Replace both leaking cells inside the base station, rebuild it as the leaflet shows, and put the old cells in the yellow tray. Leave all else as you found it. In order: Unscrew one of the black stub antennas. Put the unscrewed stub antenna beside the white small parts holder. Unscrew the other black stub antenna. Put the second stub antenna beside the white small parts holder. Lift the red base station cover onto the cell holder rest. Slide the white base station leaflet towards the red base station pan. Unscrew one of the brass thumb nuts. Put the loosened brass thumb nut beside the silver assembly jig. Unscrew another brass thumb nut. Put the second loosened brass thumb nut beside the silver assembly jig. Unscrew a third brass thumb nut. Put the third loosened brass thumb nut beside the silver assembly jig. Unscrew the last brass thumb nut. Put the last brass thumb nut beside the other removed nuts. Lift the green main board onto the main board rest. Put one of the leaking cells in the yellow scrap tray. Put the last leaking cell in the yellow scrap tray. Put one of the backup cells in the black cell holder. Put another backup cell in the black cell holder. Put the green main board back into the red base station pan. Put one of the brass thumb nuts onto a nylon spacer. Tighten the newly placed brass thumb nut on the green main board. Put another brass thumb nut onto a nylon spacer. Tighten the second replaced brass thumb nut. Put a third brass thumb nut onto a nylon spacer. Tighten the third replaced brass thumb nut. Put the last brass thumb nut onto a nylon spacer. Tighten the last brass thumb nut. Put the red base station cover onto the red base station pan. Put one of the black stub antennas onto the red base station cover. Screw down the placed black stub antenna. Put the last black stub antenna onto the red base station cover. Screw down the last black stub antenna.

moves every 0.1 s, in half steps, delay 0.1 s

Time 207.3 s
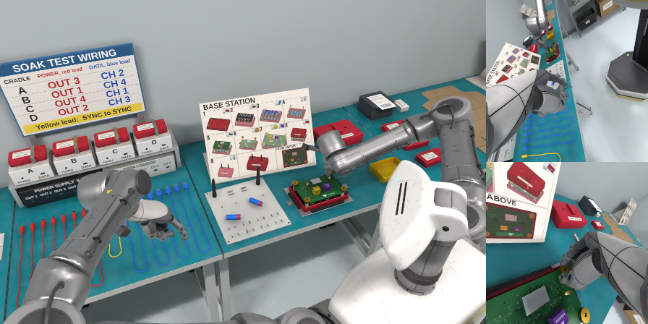C540 R576731516501600500533500594013t516535634i526565635m506564635r489545562e652649475 L443686401488599492420486441000t527415602i531381631m506456570r489459563e432621307

R502498499500398503500t501513496m500494498r500501498
R502498499500398503500t501513496i498494498r499502499
R502498499500398503500t501513496
R502498499500402503500t501513496
R503498498498406504500t501513496e512468486
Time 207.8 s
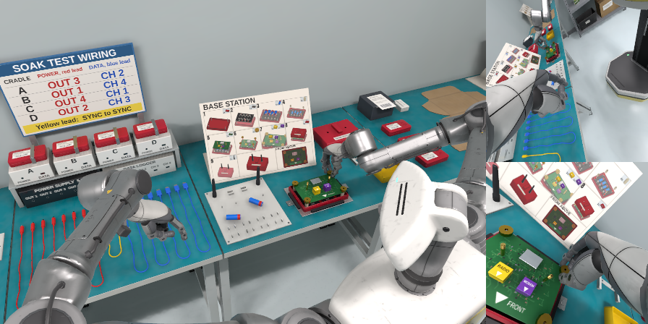C540 R576731516502600500445501584013t516535634i526565636m506564635r489547560e668645467 L443686401488599492420486441000t527415602i531381631m506456570r489459563e432621307

R502498499498422504500t501513496i499493497
R500498500500440503500t500512496e469452506
R501498502500450500500t500512496
R501498502500452500500t501513496i498493498e469478512
R501498502500448500500t500513496e488524514
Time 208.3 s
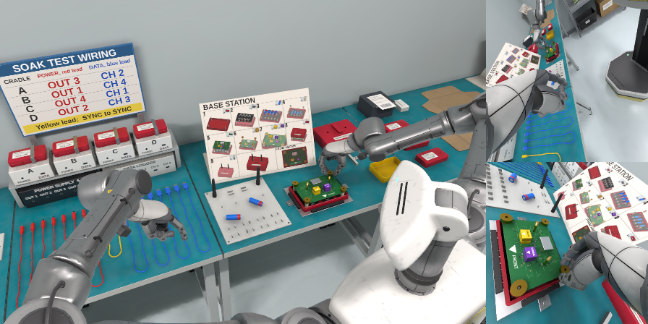C540 R576731516500600500407500537013t516535634i526565635m507564635r488547560e663635467 L443686401488599492420486441000t527415602i531381631m506456570r489459563e432621307

R502498499499440498500t501513496e499554516
R502498499499434498500t500513497
R502498499497422500500t500513497
R500498497497410500500t500512496
R500498497497412500500t500512496e439544535
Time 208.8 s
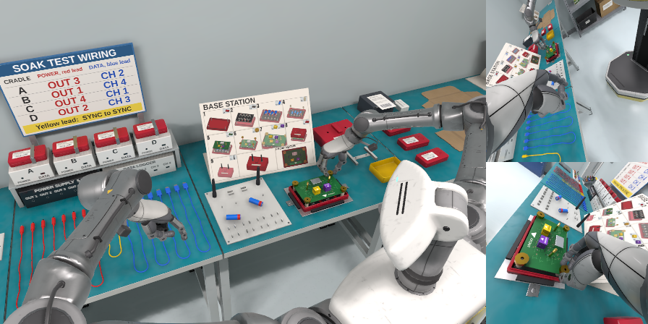C540 R576731516501600501401501486013t516535634i526565635m507564635r488547560e661645471 L443686401488599492420486441000t527415602i531381631m506456570r489459563e432621307

R500498497497426500500t500512496
R500498497497450500500t500513496
R500498497499478498500t500513496
Rt500513496
Rt500513496
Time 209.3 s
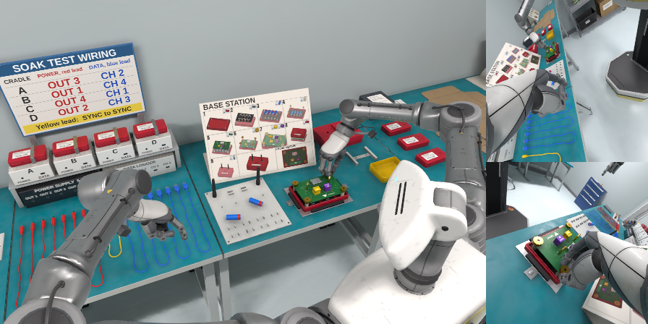C540 R576731516499600500423500437013t516535634i526565635m506564635r488547560e651652476 L443686401488599492420486441000t527415602i531381631m506456570r489459563e432621307

Rt500512496i499493498
Rt500506498i499497499m500497499
Rt500501500i500501500m500501500
R502498499500506500500t500499500
R502498499500514500500i500501500m500501500
R503498498500542500500i500501500m500501500e524480489
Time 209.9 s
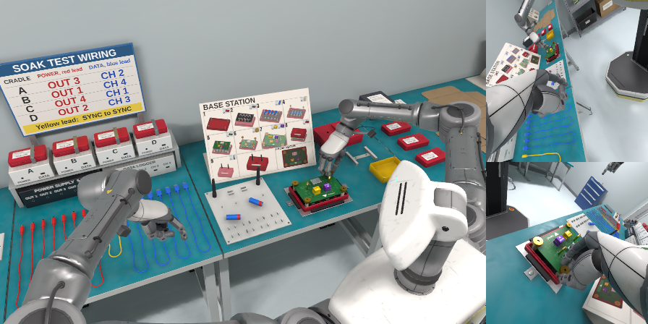C540 R576731516500600500421500439017t516533634i526566635m506565635r488547560e652652476 L443686401488599492420486441000t527415602i531381631m506456570r489459563e432621307

R502498499502580499500t500499500i500502500m500502500
R503498498502596499500t499496500i500504500m500505500
R503498498501590502500
R502498499502580503500t500498500i500503500e524452476
R499498498502570503500t500501500m500500499
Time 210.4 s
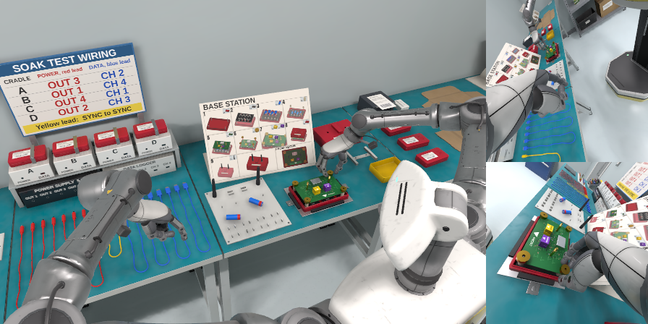C540 R577731516502600499400502502025t515529634i526570635m506570635r488547560e663641469 L443686401488599492420486441000t527415602i531381631m506456570r489459563e432621307

R498496497502560503500m500501500r500499502e499456488
R499496496501552502500r500498504
R499496493501548502500r500498505
R501500494501550502500r501499505
R500500497501564502500r501499505
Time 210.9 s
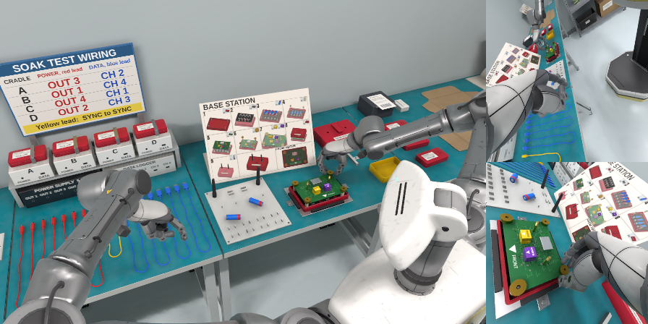C540 R576731516501600499412502547025t515530634i526571635m506571635r488545564e665637466 L443686401488599492420486441000t527415602i531381631m506456570r489459563e432621307

R502500499501584502500t500499500r500499505e503536508
R500498500503598500500
R497496500503608500500
R499498498503612500500r500500501e432514540
R500500497502614499500
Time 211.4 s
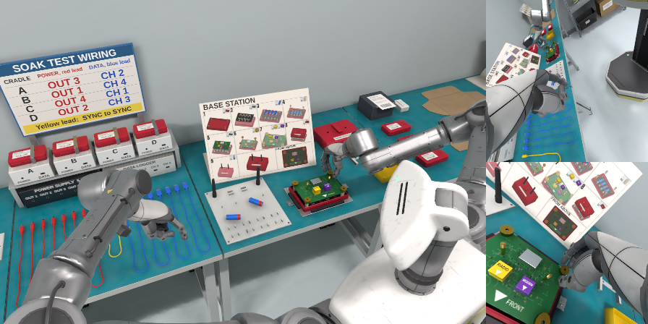C540 R576731516499600499479501598026t515529634i526571635m506571635r489544571e661646471 L443686401488599492420486441000t527415602i531381631m506456570r489459563e432621307

R499498498500614497500
R499498498499616496500e393510542
R500498497499616496500
R500498497499616496500e395512528
R499498496498598497500
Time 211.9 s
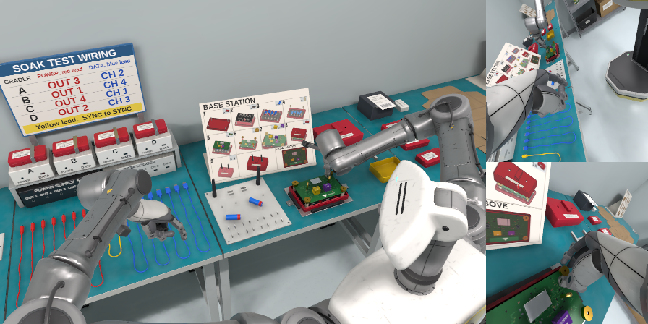C540 R576731517498600500565501576026t515529634i526571635m506571635r489544571e642648479 L443686401488599492420486441000t527415602i531381631m506456570r489459563e432621307

R499496496498570497500
R502498496498540497500
R502498496
R502498496499504498500
hold
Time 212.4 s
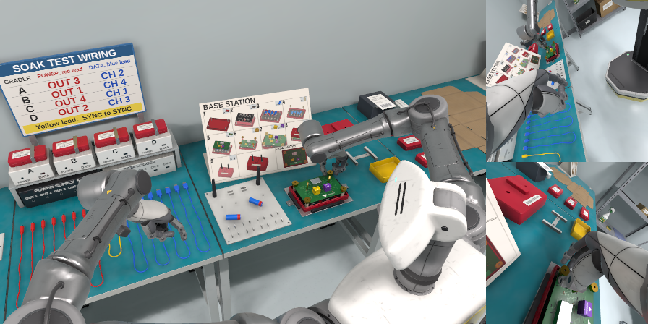C540 R576731516500600500595500530026t515529634i526571635m506571635r489544571e630650481 L443686401488599492420486441000t527415602i531381631m506456570r489459563e432621307

hold
R500498500t500503500i500496500m500496500
Rt501505500i500495500m500495500
R502498499500498500500i500495500m500495500
Rt501504500i500495500m500495500
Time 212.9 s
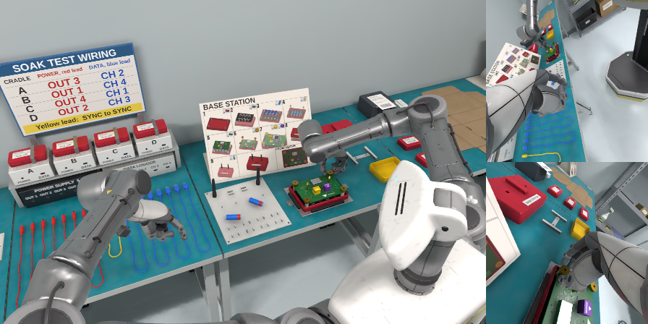C540 R576731516500600500595500530019t516532634i526567635m506567636r489544571e630650481 L443686401488599492420486441000t527415602i531381631m506456570r489459563e432621307

Rt500499500i500495500m500499500
Rt500502499i499498499m500498499
Rt501509498i499497499m500496498r500500498
R500500497500496500500t501514496i498495498m500494497r500500497
R500498497500486500500t501513496r500500497
